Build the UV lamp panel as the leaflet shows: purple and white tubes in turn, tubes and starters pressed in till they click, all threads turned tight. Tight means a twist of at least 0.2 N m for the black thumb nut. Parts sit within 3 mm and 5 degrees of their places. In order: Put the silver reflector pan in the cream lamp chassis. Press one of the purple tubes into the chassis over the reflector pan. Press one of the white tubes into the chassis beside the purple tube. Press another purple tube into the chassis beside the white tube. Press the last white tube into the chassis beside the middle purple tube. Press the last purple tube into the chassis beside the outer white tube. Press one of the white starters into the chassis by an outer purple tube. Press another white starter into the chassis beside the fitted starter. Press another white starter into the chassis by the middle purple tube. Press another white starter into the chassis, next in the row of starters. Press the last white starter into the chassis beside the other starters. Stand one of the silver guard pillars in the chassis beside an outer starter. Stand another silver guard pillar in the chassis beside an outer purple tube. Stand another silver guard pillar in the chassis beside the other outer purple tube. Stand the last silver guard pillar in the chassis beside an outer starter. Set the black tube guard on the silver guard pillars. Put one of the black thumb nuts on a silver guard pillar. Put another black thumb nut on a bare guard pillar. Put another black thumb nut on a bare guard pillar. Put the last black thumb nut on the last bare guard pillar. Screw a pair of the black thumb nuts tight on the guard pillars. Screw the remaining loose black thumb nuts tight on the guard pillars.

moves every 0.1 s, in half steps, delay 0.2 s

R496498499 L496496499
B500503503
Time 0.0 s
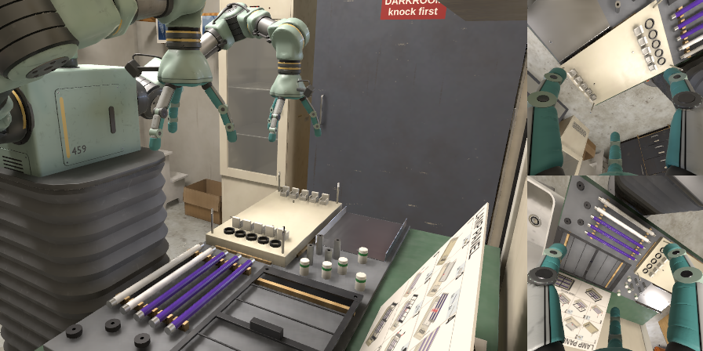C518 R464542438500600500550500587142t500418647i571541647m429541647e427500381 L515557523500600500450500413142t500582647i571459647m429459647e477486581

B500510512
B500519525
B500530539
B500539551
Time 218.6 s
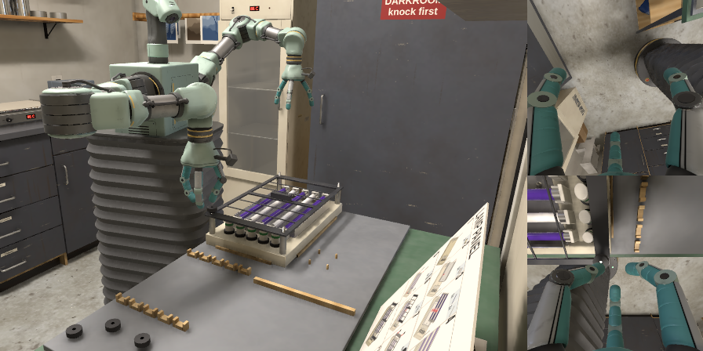C518 R459594486500600501413501450036t500474647i522513647m478513647e396536447 L529557660500600500475500403142t500582647i571459647m429459647e476487706

R431498368
R431498368e417526529
R431498368497498500500
R431496368
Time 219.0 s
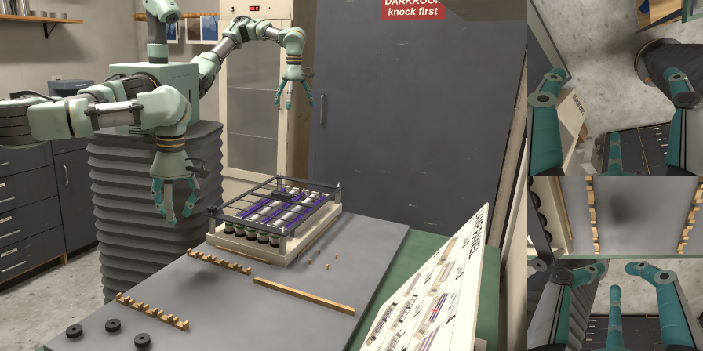C518 R447594462500600501413501450036t500474647i522513647m478513647e375541452 L529557660500600500475500403142t500582647i571459647m429459647e476487706

R431498368
R431498368e472494513
R434504371e485496507
R435510375e500500500
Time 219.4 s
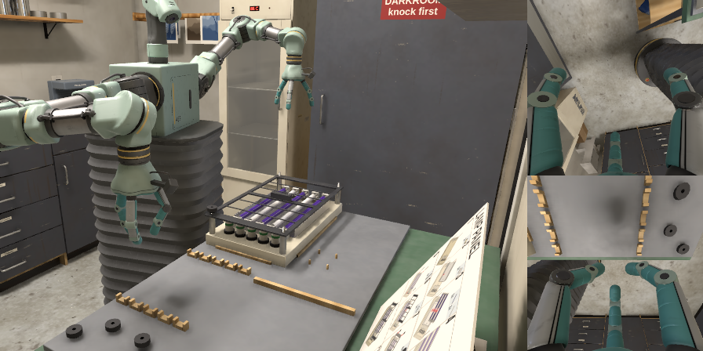C518 R435594438500600501414501450036t500474647i522513647m478513647e366542456 L529557660500600500475500403142t500582647i571459647m429459647e476487706

R441524386
R448538401
R458558420
R467572437
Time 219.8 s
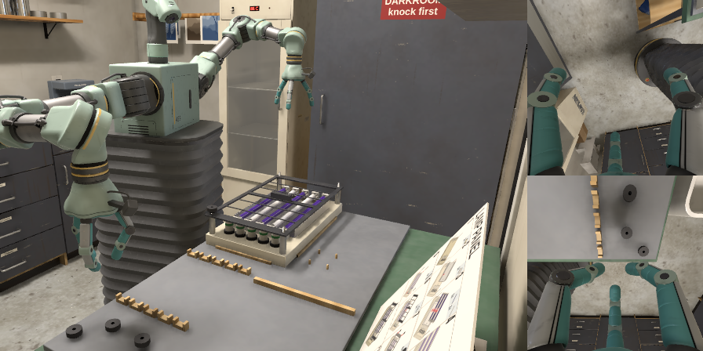C518 R423597416500600501413501450036t500474647i522513647m478513647e366542456 L529557660500600500475500403142t500582647i571459647m429459647e476487706

R479576458
R487572475e516518495
R494556489
R497540497
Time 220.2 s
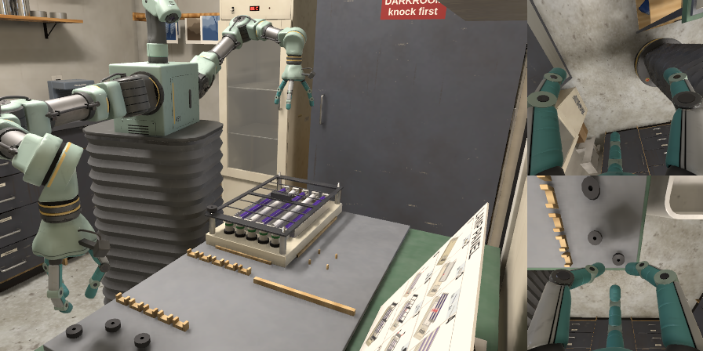C518 R418610405500600501414500450036t500474647i522513647m478513647e369543455 L529557660500600500475500403142t500582647i571459647m429459647e476487706

R498520501
hold
hold
hold
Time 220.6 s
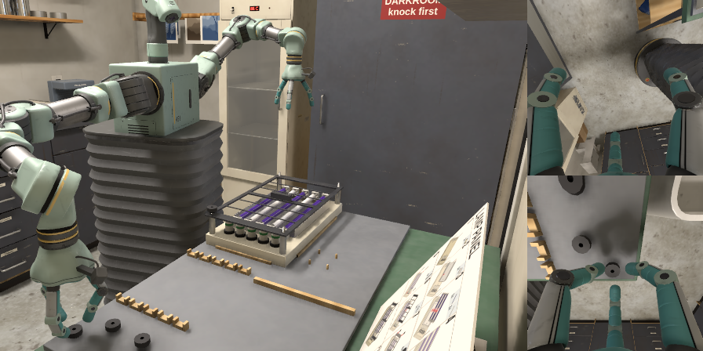C518 R417618404500600500414500450036t500474647i522513647m478513647e370545455 L529557660500600500475500403142t500582647i571459647m429459647e476487706

hold
hold
R499496506
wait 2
R500496503
hold
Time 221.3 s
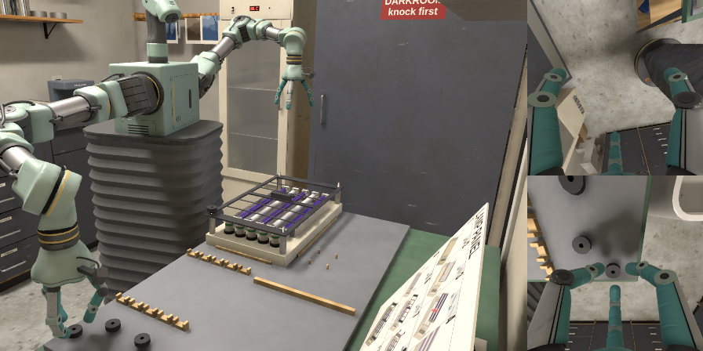C518 R417617404500600500414500450036t500474647i522513647m478513647e370545455 L529557660500600500475500403142t500582647i571459647m429459647e476487706

hold
R498508507
R498518510
R496526508
R498522504
hold
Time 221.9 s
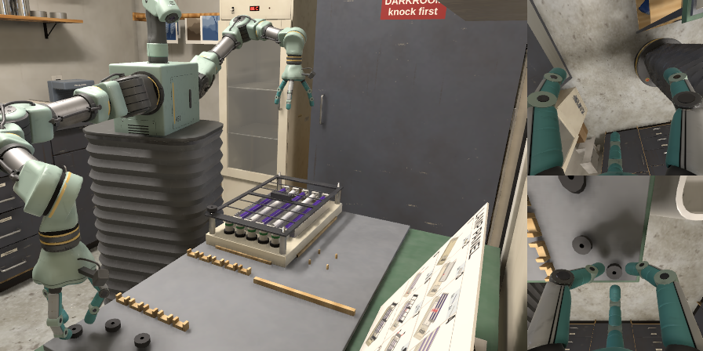C518 R417620405500600500414500450036t500474647i522513647m478513647e370546455 L529557660500600500475500403142t500582647i571459647m429459647e476487706

R500504503
hold
hold
hold
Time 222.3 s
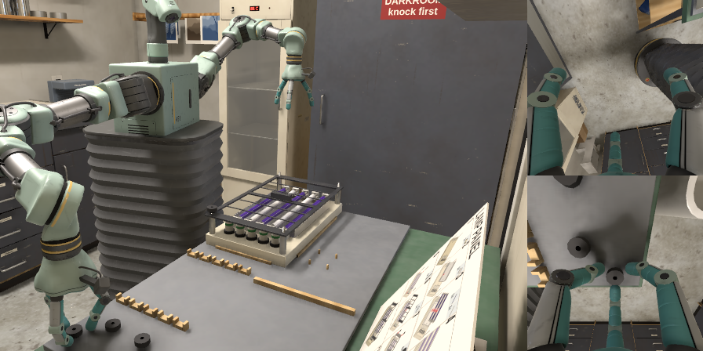C518 R417623405500600500414500450036t500474647i522513647m478513647e370546455 L529557660500600500475500403142t500582647i571459647m429459647e476487706

Rt500505500i496498500m504498500
Ri495497500m505497500
Rt500505500
Rt500505500i495497500m505497500
Rt500505500i495497500m505497500
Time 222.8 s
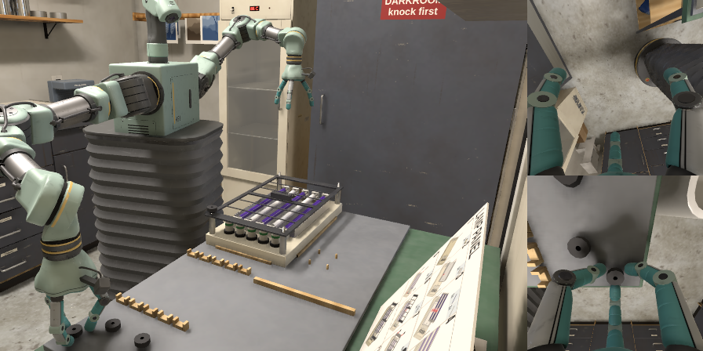C518 R417623405500600500414500450028t500478647i519511647m481511647e370546455 L529557660500600500475500403142t500582647i571459647m429459647e476487706

Rt500505500i495497500m505497500
Rt500503498i495497497m505497497
Rt500508495i489494493m511494493
Rt500513493i483491490m517490490
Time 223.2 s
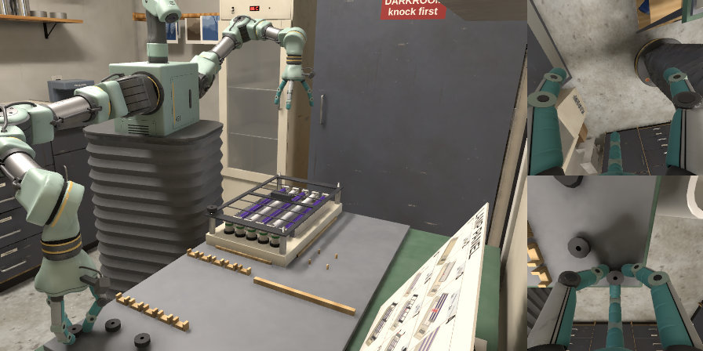C518 R417622405500600500414500450022t500481647i517509647m483509647e370546455 L529557660500600500475500403142t500582647i571459647m429459647e476487706

hold
R498494501m517491491
R500482503
R498466504
R502440509
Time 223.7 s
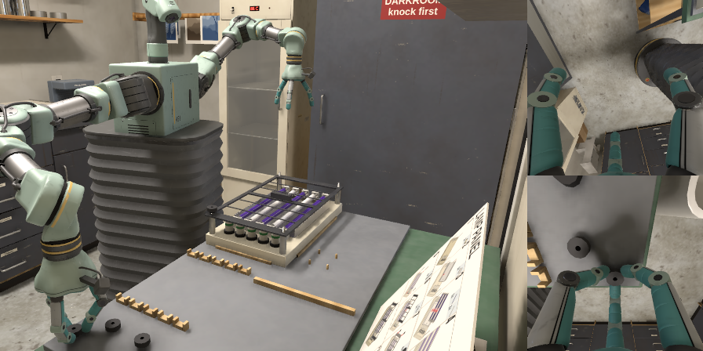C518 R417622405500600500414500450020t500482646i516509646m484509646e370546455 L529557660500600500475500403142t500582647i571459647m429459647e476487706

R505416516e487490506
R517398533e484486505
R527392553e488488504
R542406577
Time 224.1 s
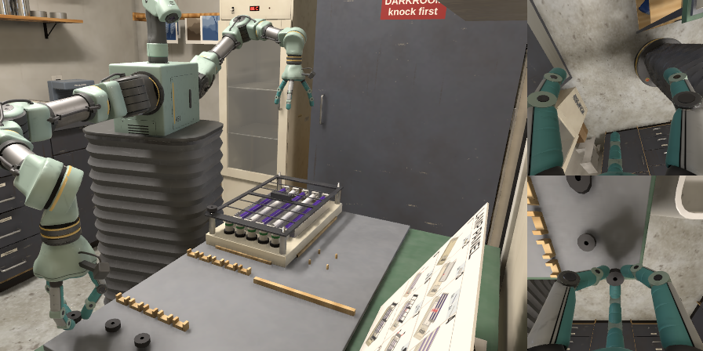C518 R418612407500600500414500450020t500483646i516509646m484509646e367544456 L529557660500600500475500403142t500582647i571459647m429459647e476487706

R553422596
R563452616
R568472628e515502493
R576486637e528508487
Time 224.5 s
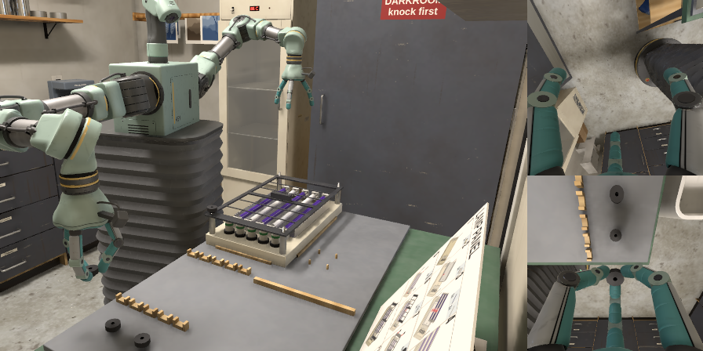C518 R426596420500600499414500450020t500483646i516509646m484509646e365542457 L529557660500600500475500403142t500582647i571459647m429459647e476487706

R575492640e542506482
R578496640i484493492m516490491e555496476
R575498640e568490473
R578498640
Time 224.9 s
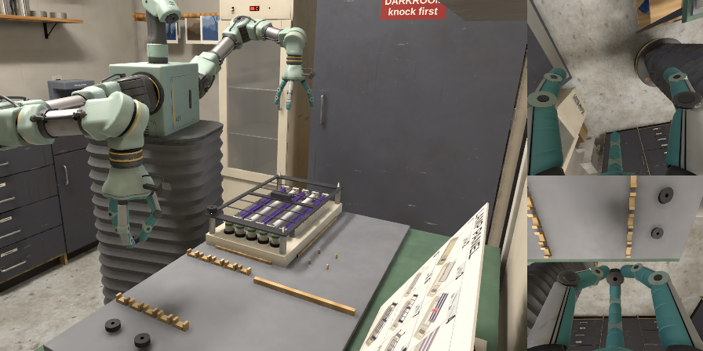C518 R439594444500600499414499450020t500483646i516509646m484509646e371542454 L529557660500600500475500403142t500582647i571459647m429459647e476487706

R575498640
R578498640
R575498640
R578496640
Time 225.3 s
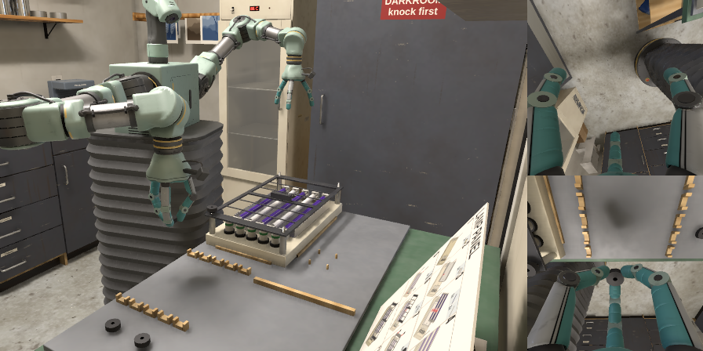C518 R453594468500600499414499450020t500483646i515509646m484509646e388538449 L529557660500600500475500403142t500582647i571459647m429459647e476487706

R578498640e672464499
R578498640e683464516
R575498640
R578498640
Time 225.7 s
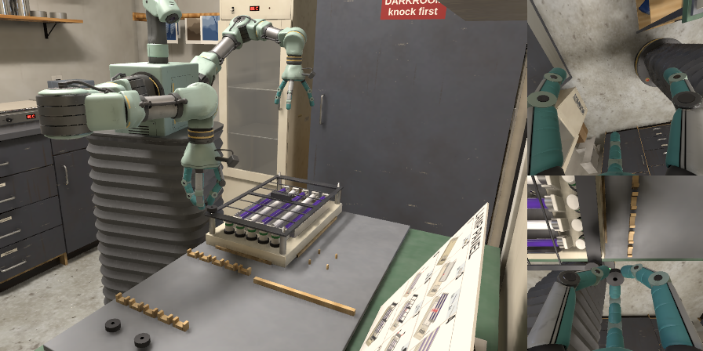C518 R467594493500600499414499450020t500483646i515509646m484509646e418532448 L529557660500600500475500403142t500582647i571459647m429459647e476487706

R577498641
R577498639
R574498638
R576498637
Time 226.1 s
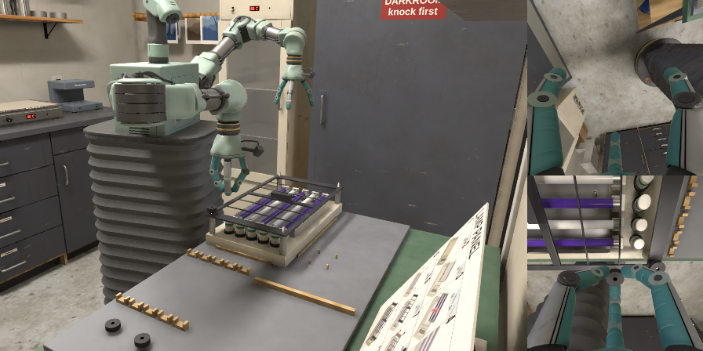C518 R481594518500600499414499450020t500483646i515509646m484509646e451529459 L529557660500600500475500403142t500582647i571459647m429459647e476487706

R576498637
R576498637i485492492m517491490
R574498636
R570498631
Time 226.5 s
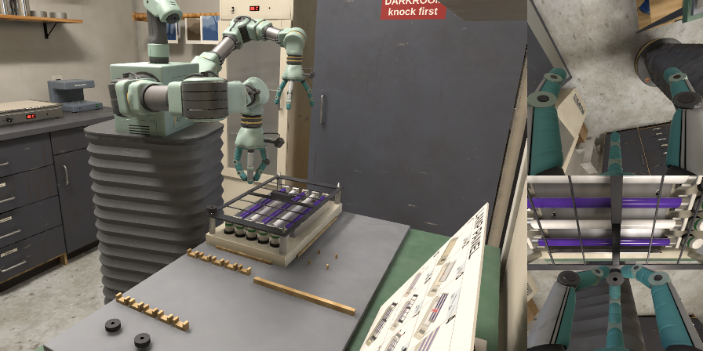C518 R495594542499600499414499450020t500483646i515509646m484509646e475530479 L529557660500600500475500403142t500582647i571459647m429459647e476487706

R564502620
R555504602
R544506583
R531508557
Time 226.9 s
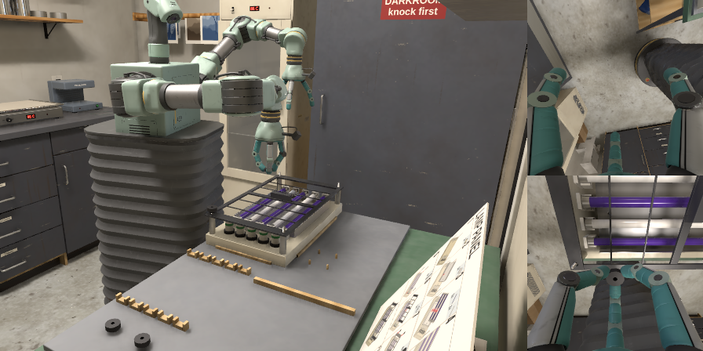C518 R508594565499600500414499450020t500483646i515509646m484509646e489531500 L529557661500600500475500403142t500582647i571459647m429459647e476487706

R520510538
R510508518
hold
R498498501502500499500
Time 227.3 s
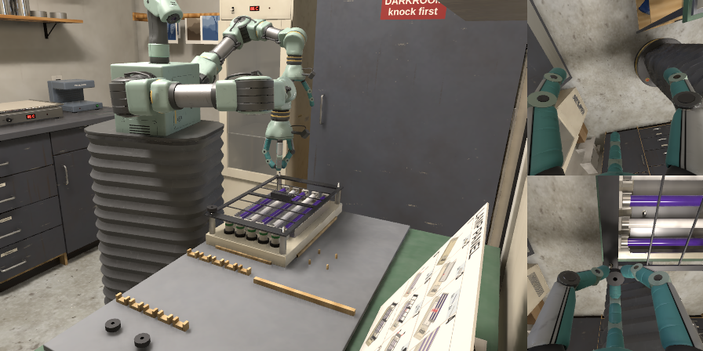C518 R514596576500600500414499450020t500483646i515509646m484509646e493532509 L529557661500600500475500403142t500582647i571459647m429459647e476487706

hold
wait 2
R497498497
R496500495
R495500494
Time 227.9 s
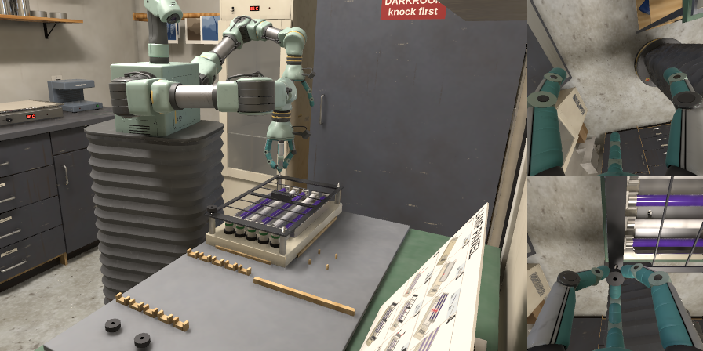C518 R514597577500600500414500450020t500483646i515509646m484509646e493532509 L529557661500600500475500403142t500582647i571459647m429459647e476487706

hold
hold
hold
hold
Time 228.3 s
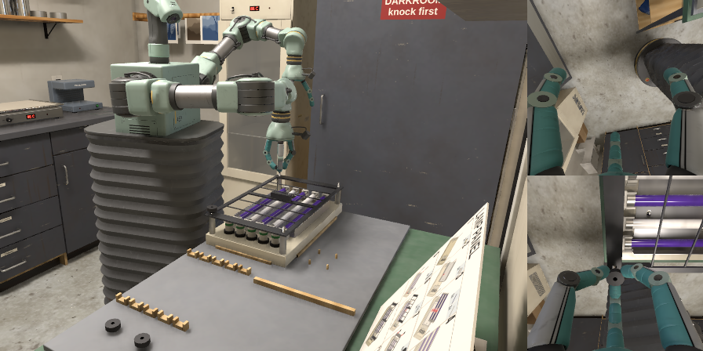C518 R514597576500600500414500450020t500483646i515509646m484509646e493532509 L529557661500600500475500403142t500582647i571459647m429459647e476487706

R500498500
R503498500
R503502500i484493492m516490491
R500506500
R497508500
R497508500
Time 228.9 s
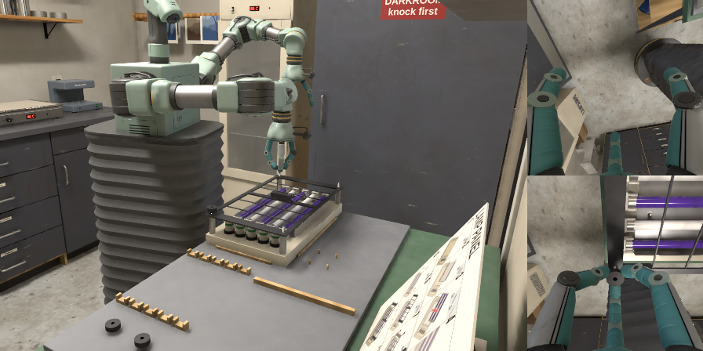C518 R514598576500600500414500450020t500482646i515509646m484509646e493533509 L529557661500600500475500403142t500582647i571459647m429459647e476487706

R496508498
R496508498
R496508498
R499508498
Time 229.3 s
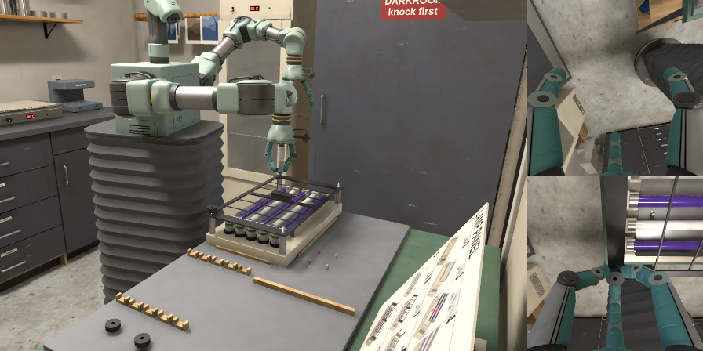C518 R514600576500600500414500450020t500482646i515509646m484509646e493534509 L529557661500600500475500403142t500582647i571459647m429459647e476487706

hold
hold
hold
Rt500506498i492496497m509495496
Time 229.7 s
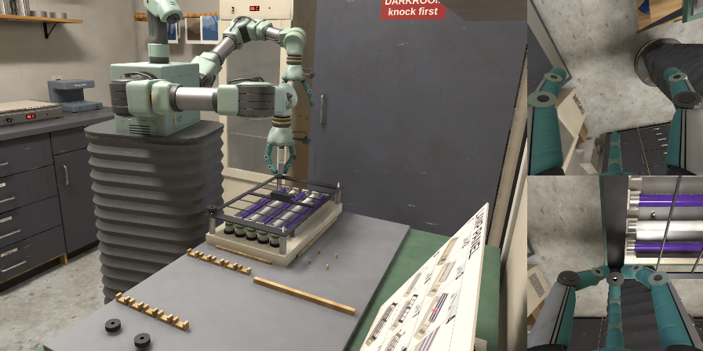C518 R515601576500600500414500450022t500482646i516510647m483510647e493535509 L529557661500600500475500403142t500582647i571459647m429459647e476487706

Rt500501500i499500500m501500500
R497496500t500498500i501501500m499501500
R496494498t500497500i502501500m498501500
R493484495t500496499i503502499m497501499
R491474486t500495500i505503500m495502500
R482462465t500495500m496502500
R469460440
R454464409
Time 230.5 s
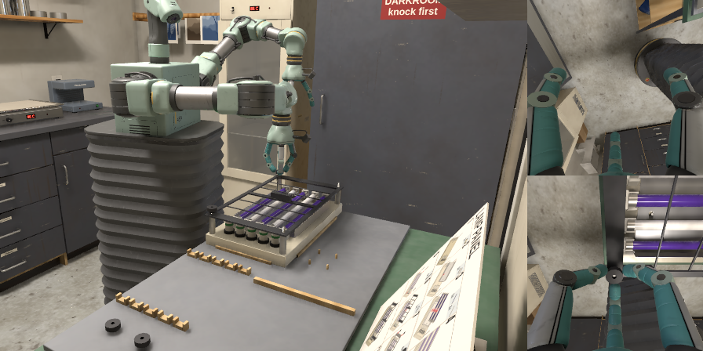C518 R514598575500600500414500450031t500477646i520512646m479511646e492532507 L529557661500600500475500403142t500582647i571459647m429459647e476487706

R442472385i501500500
R434482368
R432490362
R430496361 L497498500
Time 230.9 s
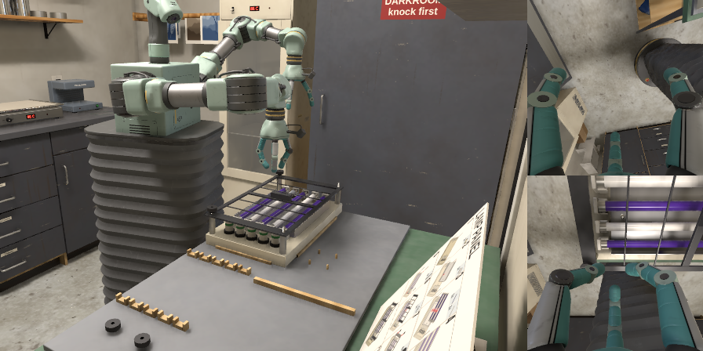C518 R506592559501600501414501450035t500474646i522513647m477512647e483528489 L529557660500600500475500403142t500582647i571459647m429459647e476487706

R430498361
R429498362
R430498363
R432498362
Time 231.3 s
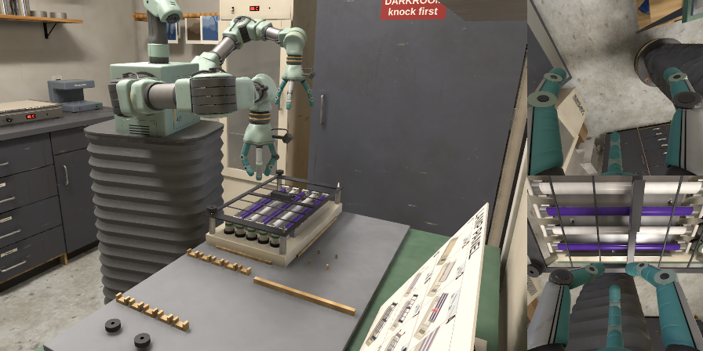C518 R494592534501600501414501450035t500474646i522513647m477512647e463528467 L529557660500600500475500403142t500582647i571459647m429459647e476487707

R432498362
R430498361
R430498363
R430498363
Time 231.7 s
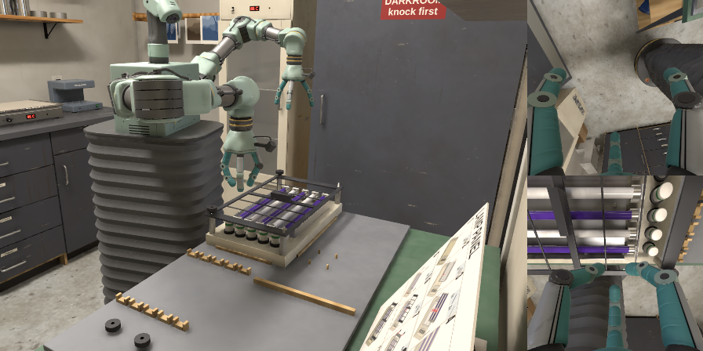C518 R481592507501600501414501450035t500474646i522513647m477512647e436529452 L529557660500600500475500403142t500582647i571459647m429459647e476487706

R430498363
R432498362
R432498362
R433498364
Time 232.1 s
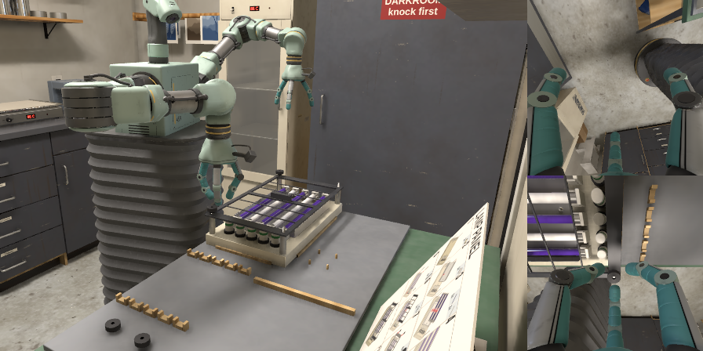C518 R470592485501600501414501450036t500474646i522513647m477512647e407533447 L529557660500600500475500403142t500582647i571459647m429459647e476487706

R433498364
R433496364
R432496362
R432496362e443522518
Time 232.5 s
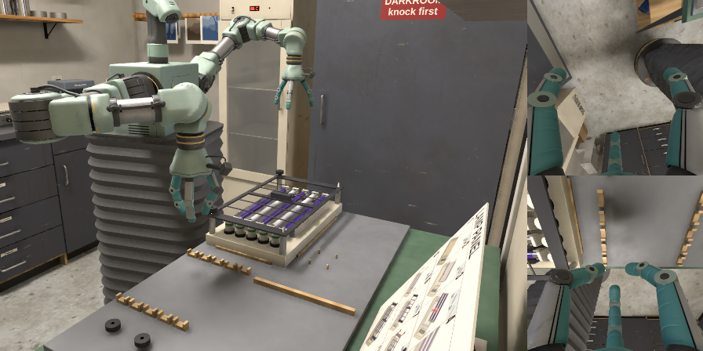C518 R457592457500600501413501450036t500474646i522513647m477512647e387539449 L529557660500600500475500403142t500582647i571459647m429459647e476487706

R433500364
R434506368
R438514373
R443530386
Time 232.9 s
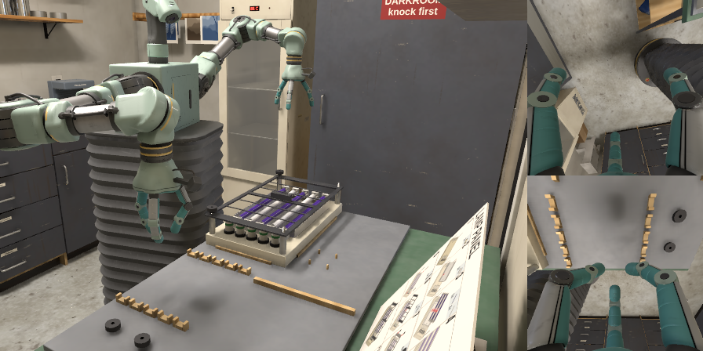C518 R446592436501600501413501450036t500474646i522513647m477512647e377542452 L529557660500600500475500403142t500582647i571459647m429459647e476487706

R452546403
R462564422e509506498
R470576442e513512497
R481580461
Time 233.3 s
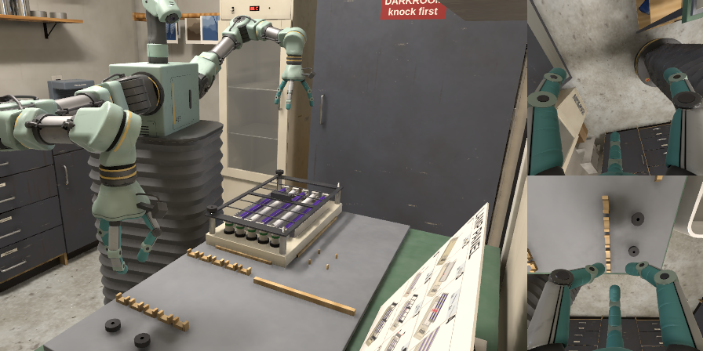C518 R436599416500600501414501450036t500474646i522513647m477512647e376542452 L529557660500600500475500403142t500582647i571459647m429459647e476487706

R487574477
R492560491
R496542498
R498520501
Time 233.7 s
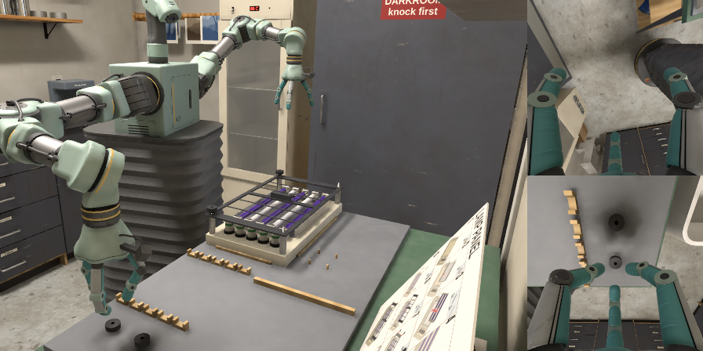C518 R433613409500600501414500450036t500474646i522513647m477512647e378543451 L529557660500600500475500403142t500582647i571459647m429459647e476487706

hold
hold
hold
hold
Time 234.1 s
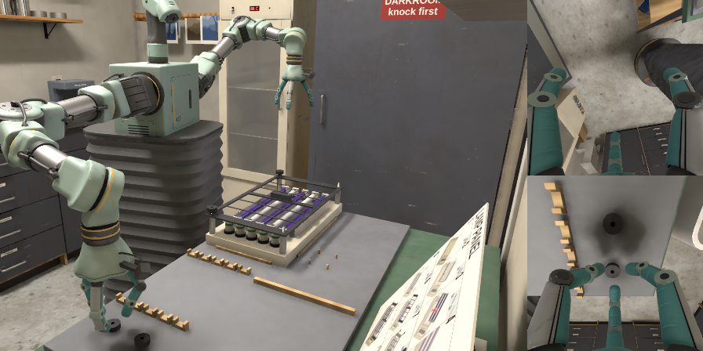C518 R433617408500600500414500450036t500474646i522513647m477512647e379543451 L529557660500600500475500403142t500582647i571459647m429459647e476487706

hold
R501496504
hold
R501496504
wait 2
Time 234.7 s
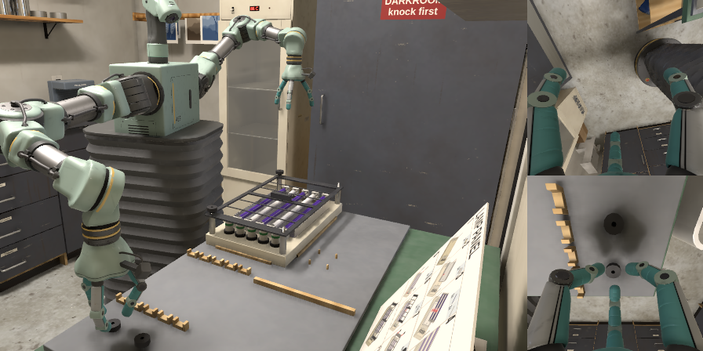C518 R433617409500600500414500450036t500474646i522513647m477512647e379543451 L529557660500600500475500403142t500582647i571459647m429459647e476487706

R496508508e504488499 Le507492499
R496520511
R495526509
R497526505
R497514503
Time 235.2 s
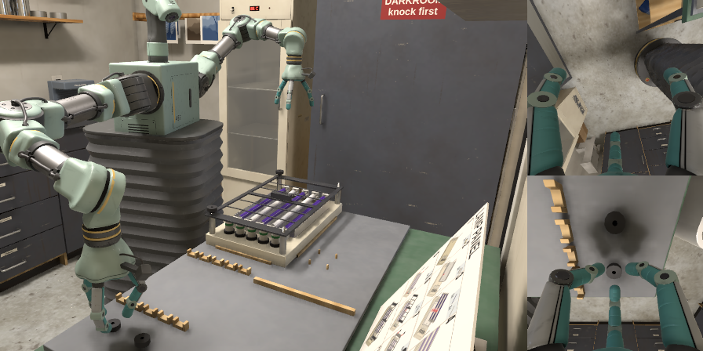C518 R433620410500600500414500450036t500474646i522513647m477512647e379542451 L529556660500600500475500403142t500582647i571459647m429459647e477486706

hold
hold
hold
Rt500504500i496497500m504498500
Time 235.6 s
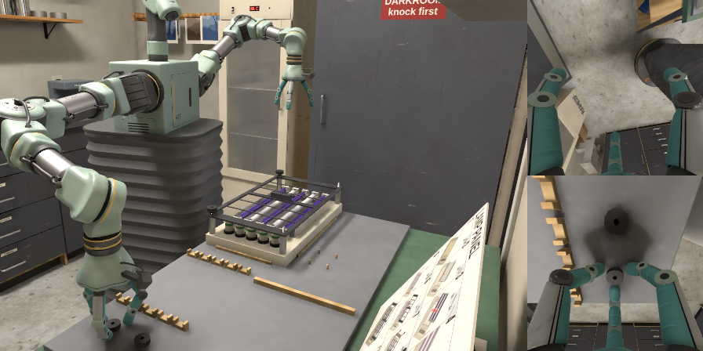C518 R432623410500600500414500450036t500474646i522513647m477512647e380542451 L529557660500600500475500403142t500582647i571459647m429459647e477486707

hold
Rt500504500i496497500m504498500
Rt500504500i495498500m505498500
Rt500504500i495498500m504498500
Rt500504500i495498500m504498500
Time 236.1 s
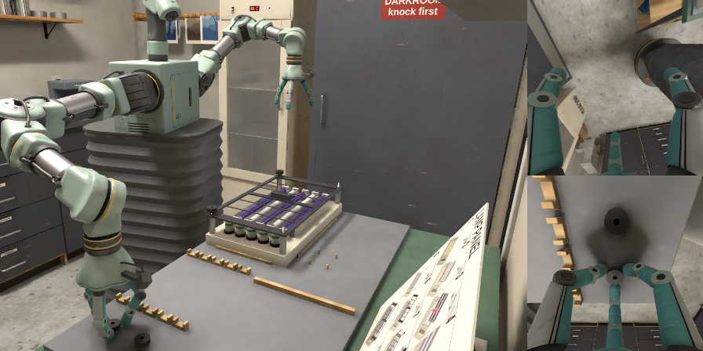C518 R432623410500600500414500450026t500479646i518510647m481510647e380542451 L529557660500600500475500403142t500582647i571459647m429459647e477486707

Rt500501500i497498499m503498499
Rt500506497i491494495m509495495
Rt500511495i485491491m515492492
Rt500513494i483491490m516491491
R500492503i484491491
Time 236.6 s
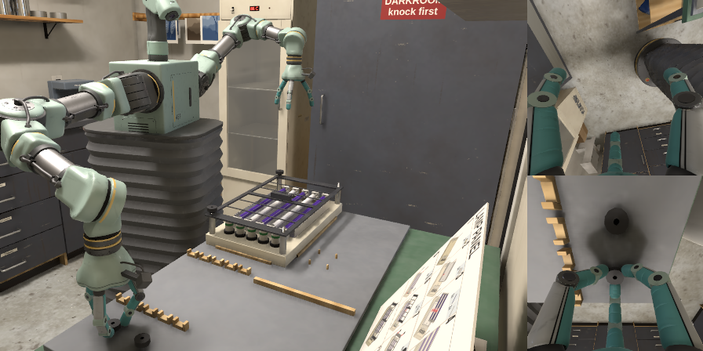C518 R432623410500600500414500450021t500481646i516509647m484509646e380542451 L529557660500600500475500403142t500582647i571459647m429459647e477486706

R500480503
R501456504
R502430509
R514408520
